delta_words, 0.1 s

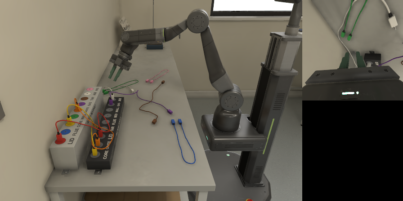R -214 463 1157, -47 83 -31, 87 38 -31, 22. Base. Camera 567, 0 46 89, 100 0 0

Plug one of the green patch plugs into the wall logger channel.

R left 8 down 1 away 17 tipnear 7 cw 6 tipright 2 B500500500
